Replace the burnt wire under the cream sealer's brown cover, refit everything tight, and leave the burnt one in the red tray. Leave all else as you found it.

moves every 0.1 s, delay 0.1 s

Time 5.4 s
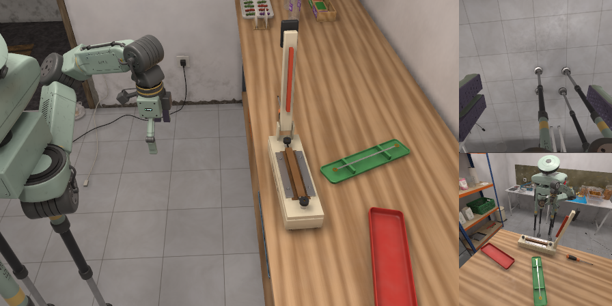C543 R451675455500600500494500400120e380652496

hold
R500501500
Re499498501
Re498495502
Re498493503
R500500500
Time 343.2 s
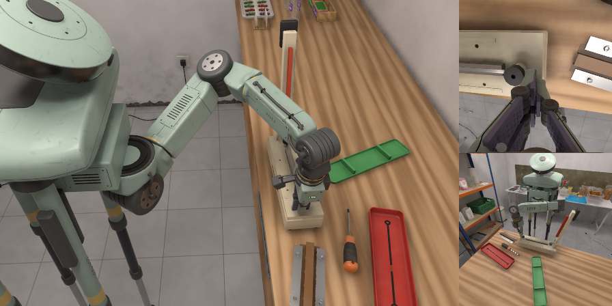C543 R546701413499598518507518402000e494642476

R507500506
R491499504e492496505
R481500501e488494507
R476500501
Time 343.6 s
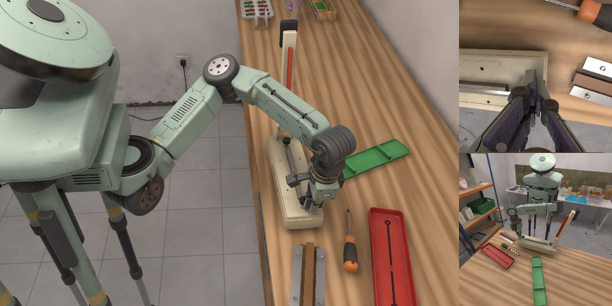C543 R551701414499599517507517402000e495643475

R476500500
R485500498
R497500497
R518500498
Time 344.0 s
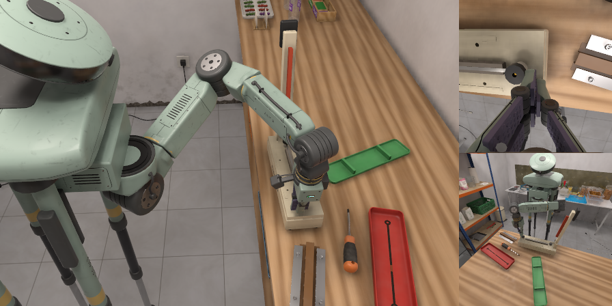C543 R542701413499599517507517402000e492641477

R533500502
R526500505e510502493
R506500506
R490499503
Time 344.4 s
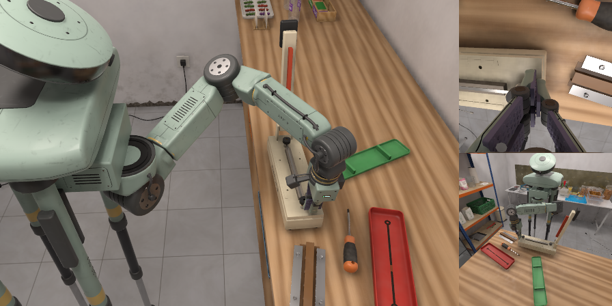C543 R552701414498598517507518402000e497643474

R481500501
R476500501
R477500500
R485500497
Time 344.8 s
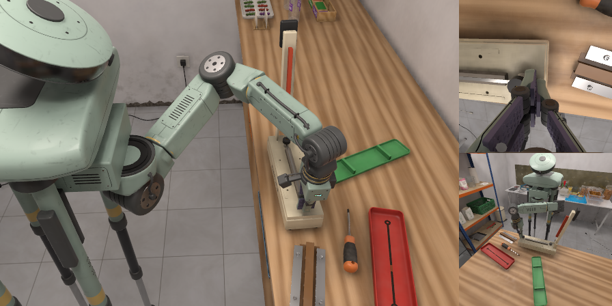C543 R546701414499599517507517402000e493642477

R497500497e501495496
R519500498
R534500501
R524500504
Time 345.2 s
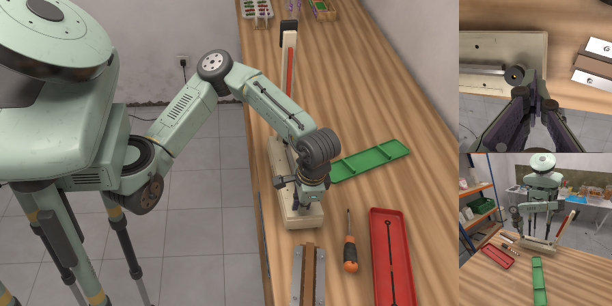C543 R546701413499598518507518402000e494641476

R506500506
R491499504
R481500501
R476500501e487495508
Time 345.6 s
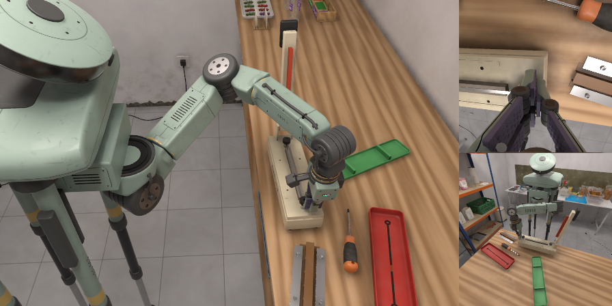C543 R551701414499599517507517402000e496643475

R477500500e488494506
R485500497
R497500497
R519500498
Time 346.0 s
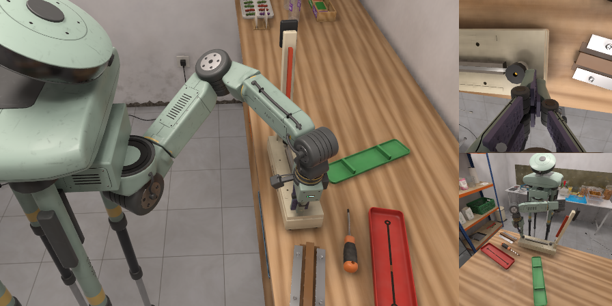C543 R542701413499598517507517402000e491641477

R534500501
R524500504
R507500506
R491499504e492496505
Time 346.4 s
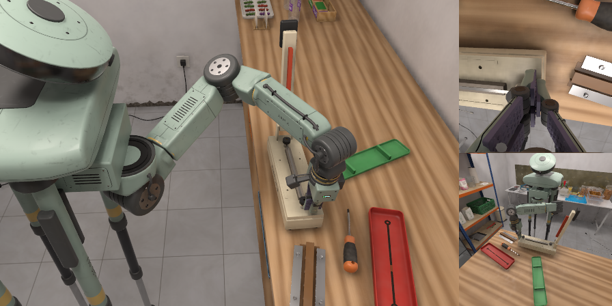C543 R552701414498598517507518402000e497643474

R481500501e488494507
R475500501e487495508
R476500500e489496507
R485500498
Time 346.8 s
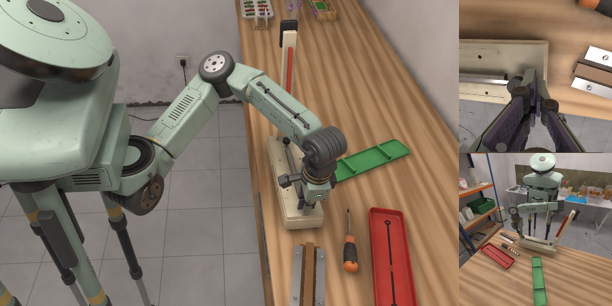C543 R546701414500599517507517402000e493641476

R497500497
R518500498
R533500502
R525500505
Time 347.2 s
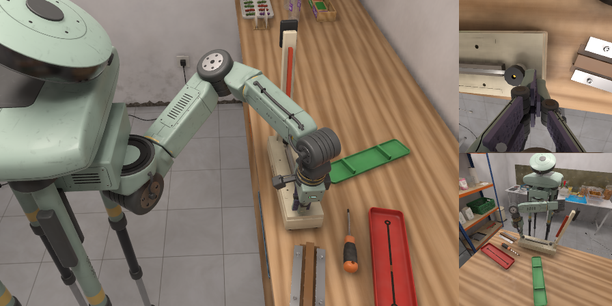C543 R548701413499598517507518402000e496642474

R507500506
R491499503
R481500501e488494507
R475500501
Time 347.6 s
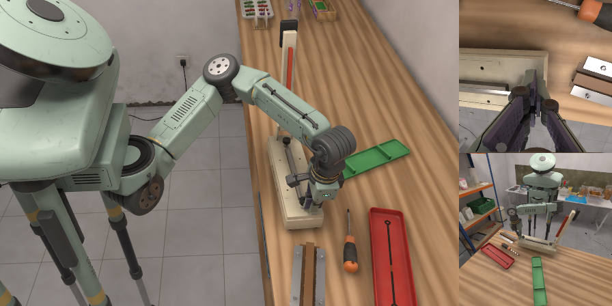C543 R551701414499599517507517402000e496643475

R476500500
R485500497
R497500497e506509500
R518500498e517517495
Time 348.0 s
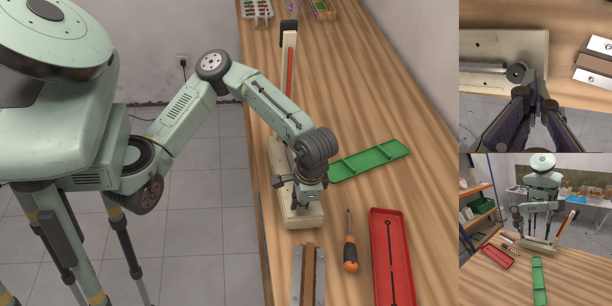C543 R542701413499598517507517402000e492641477

R534500501
R524500504
R506500506
R491500504
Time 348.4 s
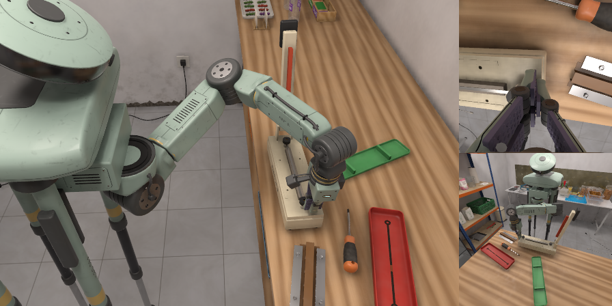C543 R552701414498598517507518402000e498646475

R481500501
R475500501
R477500500
R486500497
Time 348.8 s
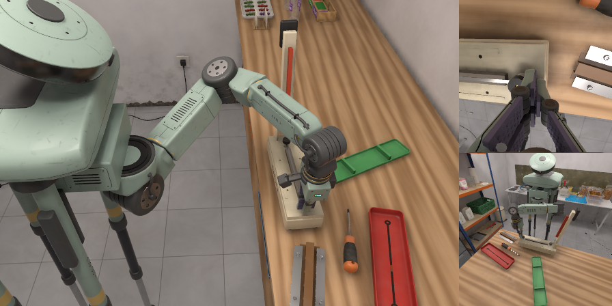C543 R545701414500599517507517402000e494646478

R494500496
hold
R500500498
hold
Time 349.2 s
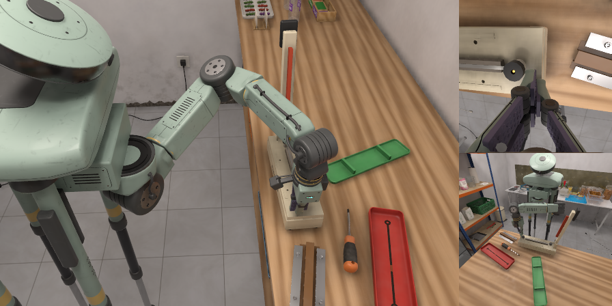C543 R542701413499598518507518402000e494646478

hold
R519500502e507499494
R535500504e514501489
R527500505
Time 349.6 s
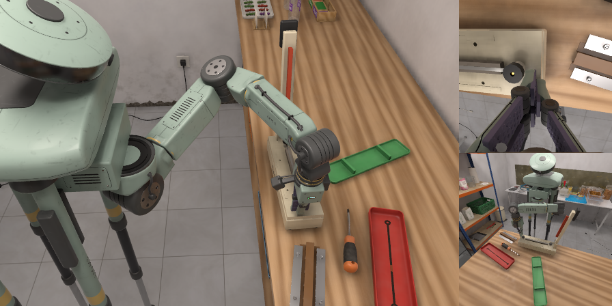C543 R545701413499598518507518402000e495646477

R507500506
R490499503
R481500501
R476500501
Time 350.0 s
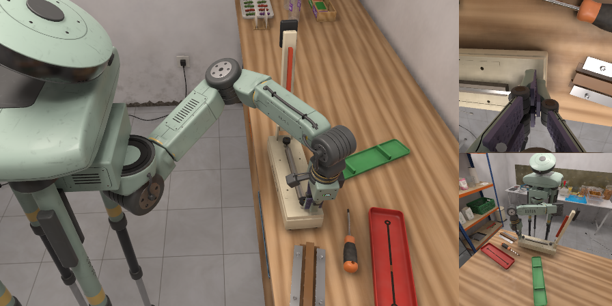C543 R551701414499599517507517402000e497646476

R476500500
R485500498
R498500497e501496497
R519500498e510498490
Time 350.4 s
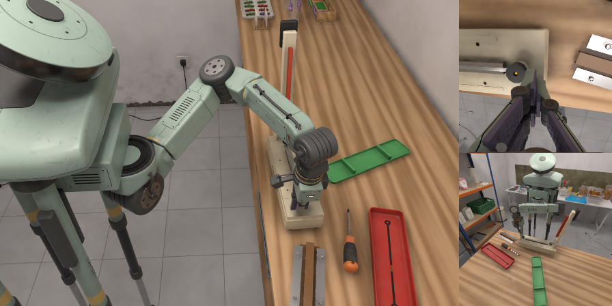C543 R542701413499598517507517402000e493646478

R533500501e516502487
R524500504
R507500506
R491500504
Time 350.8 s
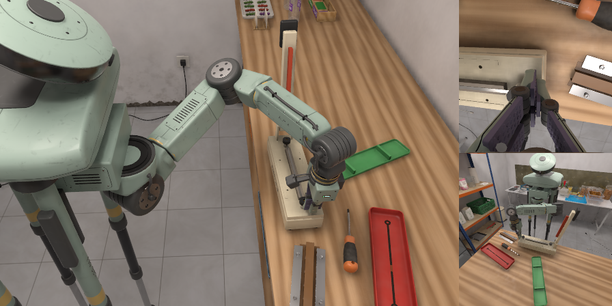C543 R552701414498598518507518402000e498646475

R481500501
R476500501
R477500500
R485500498
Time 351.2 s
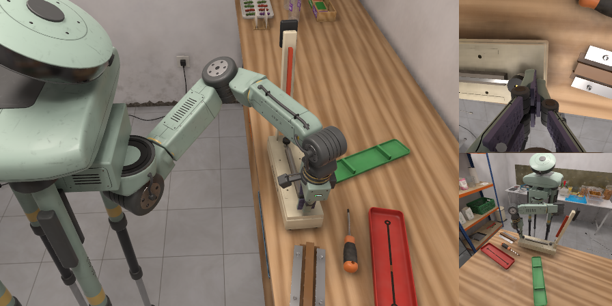C543 R546701414499599517507517402000e495646477

R497500497
R518500499e509497491
R533500502
R525500504
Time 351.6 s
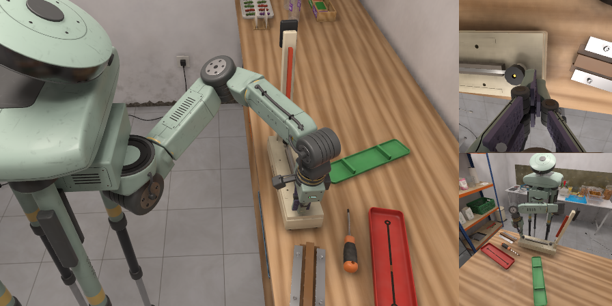C543 R546701413499598517507517402000e495646477

R507500506
R491499504
R481500501
R476500501
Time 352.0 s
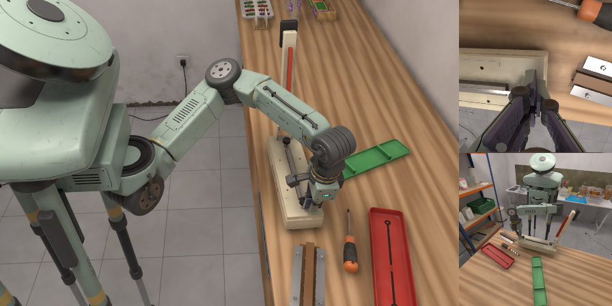C543 R550701414499599517507517402000e496646476

R477500500
R485500498
R493500496e500496498
R499500496e501496497
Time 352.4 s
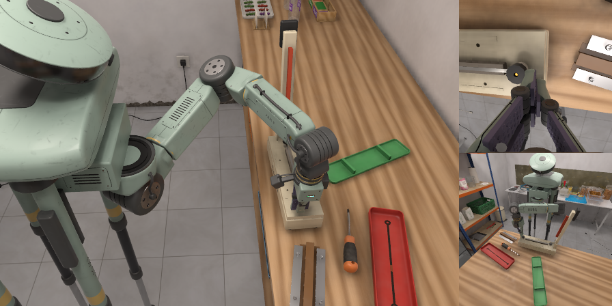C543 R542701413499598517507517402000e493646478

hold
hold
hold
R500491498
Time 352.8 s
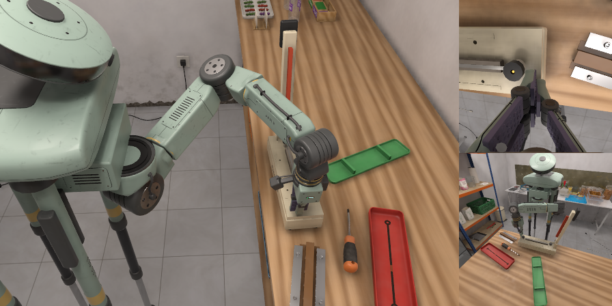C543 R542701413499598518507518402000e494645477

R501481498499500500534
R505478507494500499500
R510482518489500499500
R510489521488500499500
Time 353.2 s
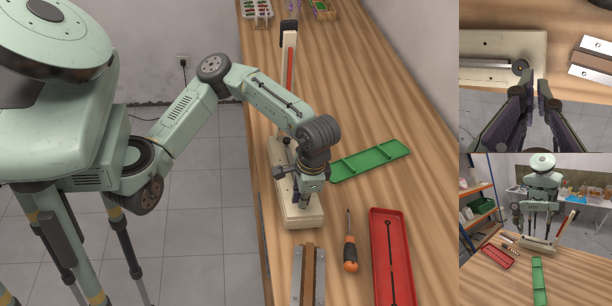C543 R544693416500600509507509401013e490646481

R507494516491500499500
R504498508495500500500
hold
hold
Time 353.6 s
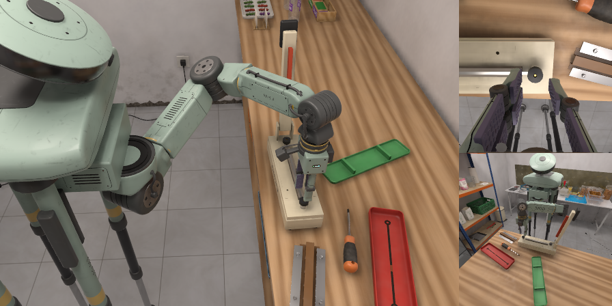C543 R547691420500600500507500400034e487650485

hold
R499510500e498499501
R499519500e498504503
R499521500
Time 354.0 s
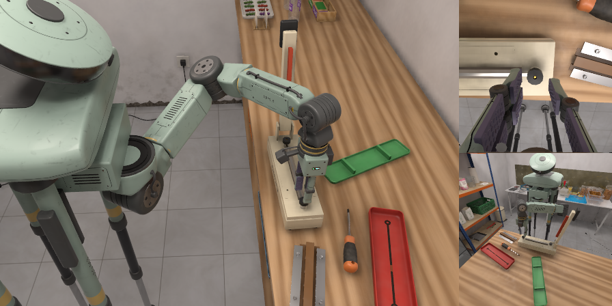C543 R546694420500600500507500400034e487650485

R500517500
R500509500
hold
R500500500
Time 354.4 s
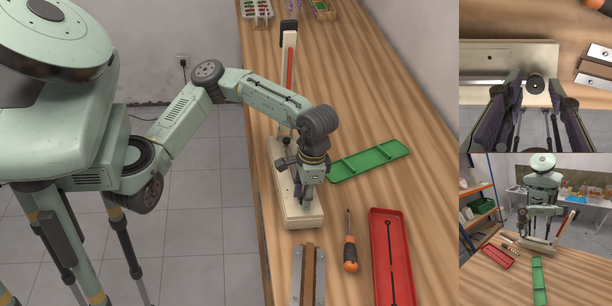C543 R546700420500600500507500400034e487653486

R500500500500499500479
hold
R500500500
hold
hold
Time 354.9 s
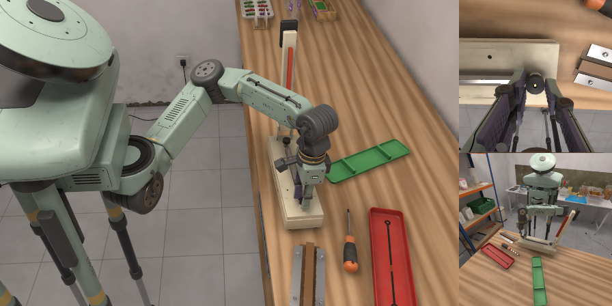C543 R546700420500600500508500400023e487653486

hold
hold
hold
R500500500500504500500
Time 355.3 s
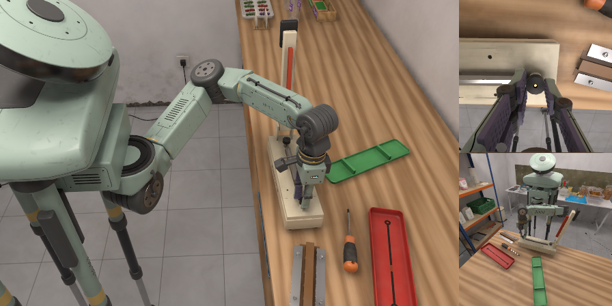C543 R546700420500600500508500400022e487653486

R500500500500521500500
R500500500500540500500e505512501
R500500500500549500500e502504500
R500500500500551500500e499498500
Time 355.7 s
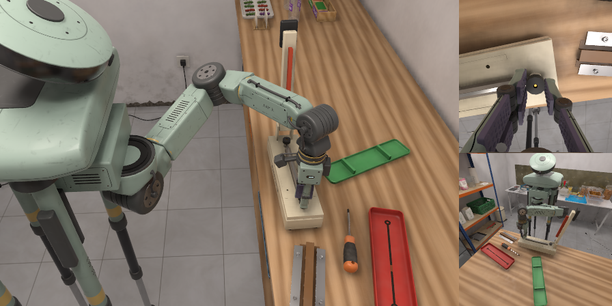C543 R546700420500600500478500402022e488656486

R500500499500551500500
R500500499500552500500e500499500
R500500499500553500500e499497500
R499500501500551500500e500501500
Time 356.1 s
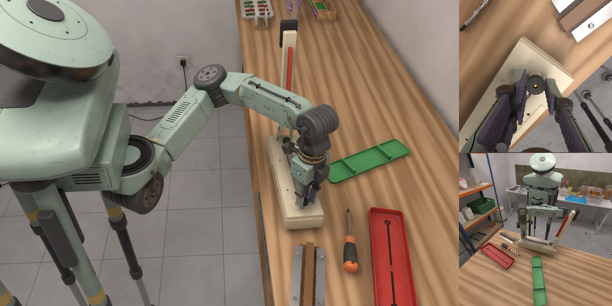C543 R546700420500600500417500444023e488656486

R500500500500551500500e499499500
R499500499500551500500e500503501
R499500499500552500500e500500500
R499500500500547500500e498496500
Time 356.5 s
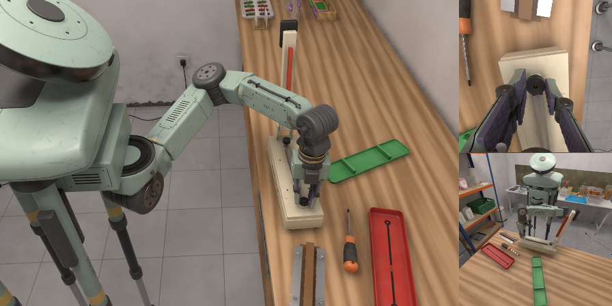C543 R546700420500600500401500516023e488656486

R500500500500530500500
R499500500500512500500
hold
hold
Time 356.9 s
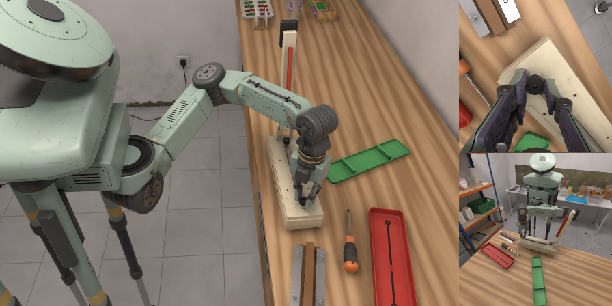C543 R547700420501600500418500558022e487656487

R499500499500500501512
hold
hold
hold
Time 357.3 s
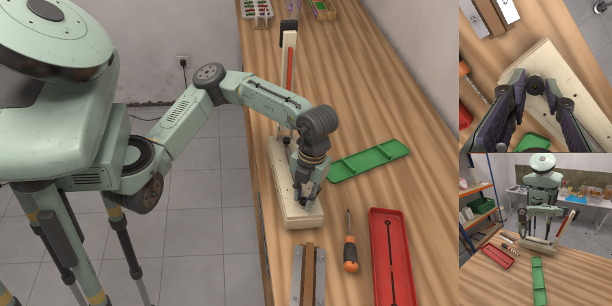C543 R546700420500600500419500558029e488656486

R500498501
R500488501500499500500
R500479502500495500500e497486497
R499481510502479500500e491480498
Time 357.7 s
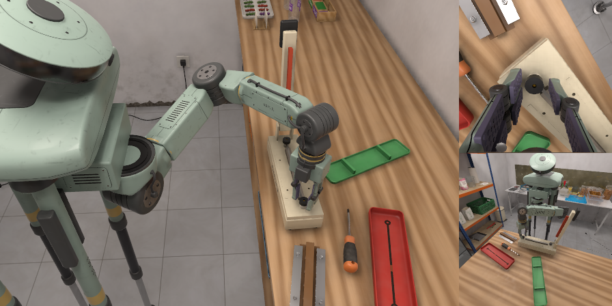C543 R546696420500600500418500557034e487653486

R498488518503461501500e486480501
R499494522503452501500e484480501
R499497523503450500500e483479500
R498499523504449500500e482480500
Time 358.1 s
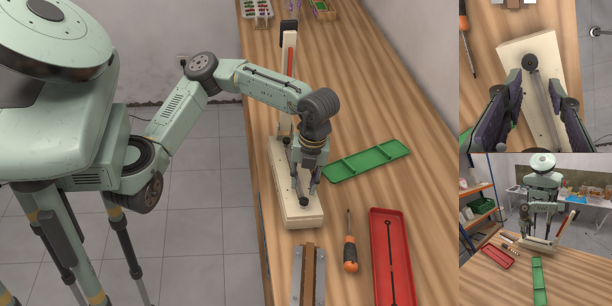C543 R546692427498600503401498511034e482646486

R498499523504449499500e487489501
R499499523505450499500e491496503
R499500523505449499500e491495502
R498500523505449498500e492499503
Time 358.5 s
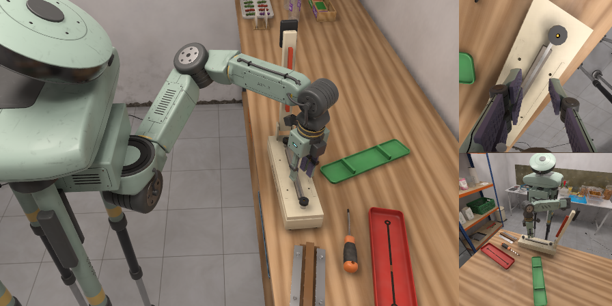C543 R545691437495600507421501439034e476641487

R498499522506450497500e491497502
R499499523507449497500e493500503
R498500523507449496500e493498502
R498501523507450496500e491494501
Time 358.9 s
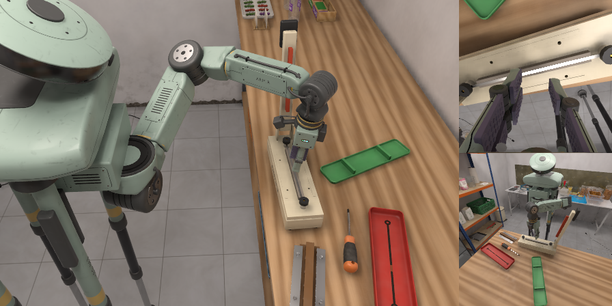C543 R545691447492599511487510401034e473640488

R498500523507450495500e494499502
R499500522508450495500e494497501
R499500523508450495500e495497500
R498499523509450494500e495499501
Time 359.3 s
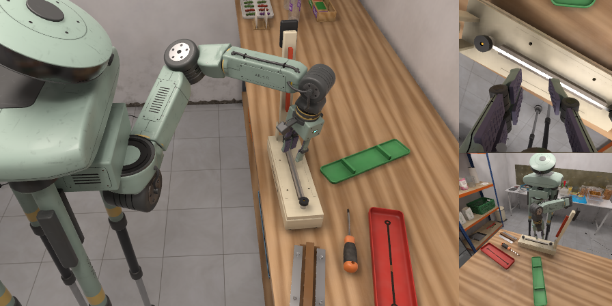C543 R544691458489598515567519428034e469638488

R498500523509450493500
R498500524510449492500e495500502
R498499523510451492500e496501502
R499500522509453492500e496498500
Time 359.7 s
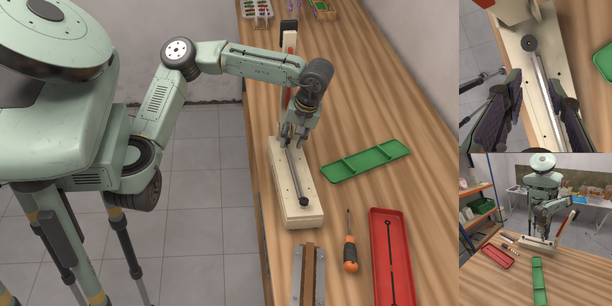C543 R543691468487597519598516487034e467638489

R499500520509456493500e498503502
R498500516508465494500e499504502
R499500511506475495500e498499500
R499499506503488498500e499497499
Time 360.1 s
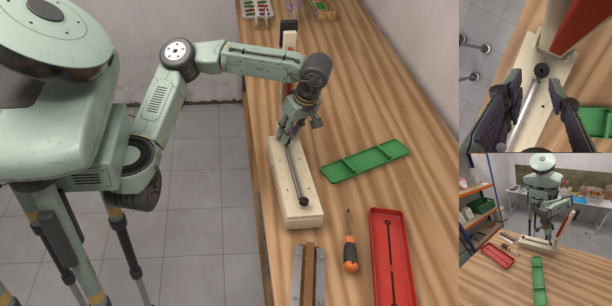C543 R542691477484596522584502554034e466639490

hold
R501501500500500500500
hold
R500502500
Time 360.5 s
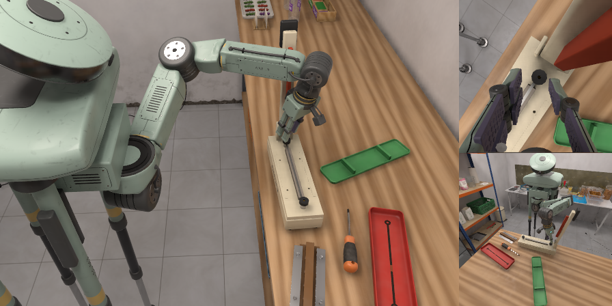C543 R542691478483596522580500560034e466638489

R501510501
R502519503
R502521504
R500518504
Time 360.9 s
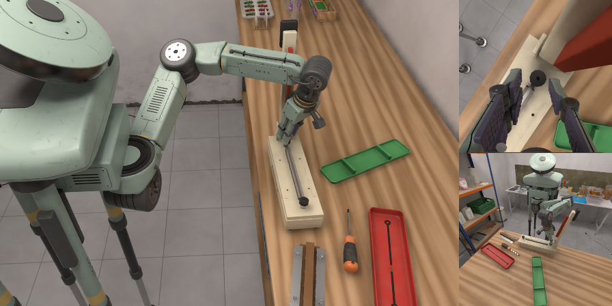C543 R543695478484596523580500559034e467641490

R499509503
R500503501500501499479
hold
R500500500500500500500
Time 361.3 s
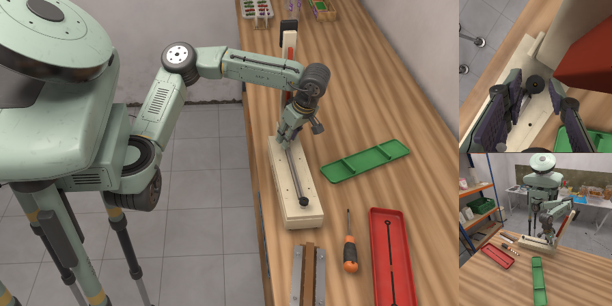C543 R543700480484596523581500559035e466643492

hold
R501501500
hold
hold
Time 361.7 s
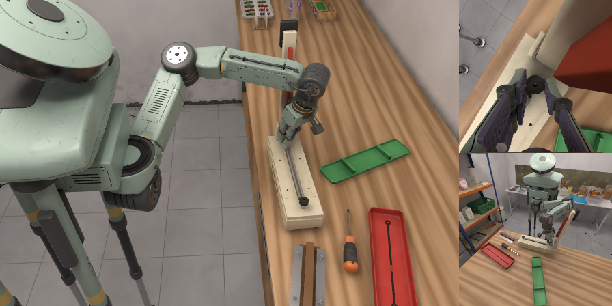C543 R543700480484596523581500559023e466643492

hold
R501501500500502500500
R500501500500511500500e495499501
R500501499500522500500
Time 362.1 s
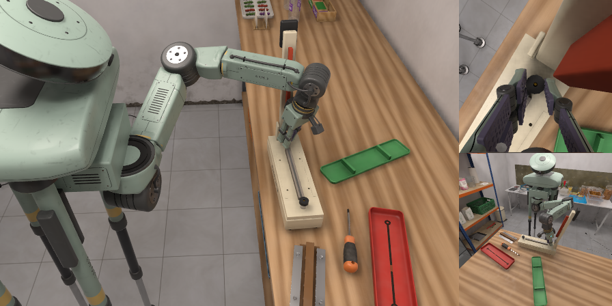C543 R543700480484596523582500557022e466643492

R500501499500527500500
R500501499500528500500e487503505
R500501500499528500500
R500501500499527500510
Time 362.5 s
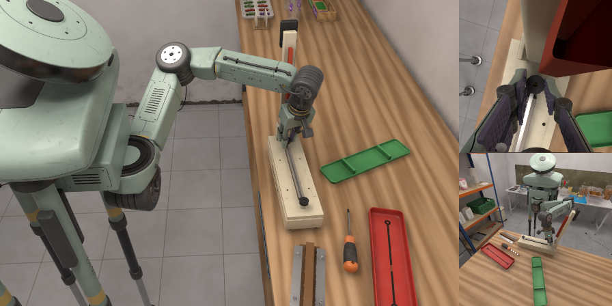C543 R542700479494596528597500522023e460644494

R500501500500517500500
R501500500500507500500
hold
R500500500500499500500
